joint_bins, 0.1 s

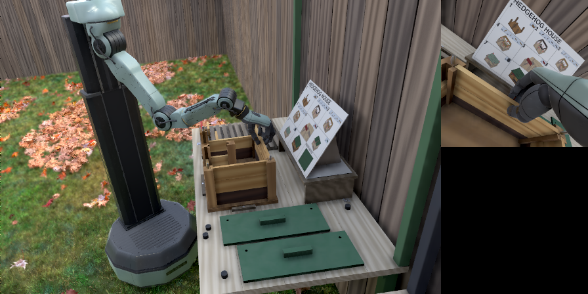R joints -28 30 87 20 -81 -27, 627 386 180, 3 6 -100, 53 85 7, 13, tips 19 41 149, 31 72 150, 9 73 150, -13 52 67. Torso joints 660. Base. Camera 1602 -486 897, -72 48 -49, 60 80 -9

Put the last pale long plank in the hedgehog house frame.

128 129 130 128 126 129 35 128 128 128 128 128 128 128 128 128 128 127 130 128 128 128 128
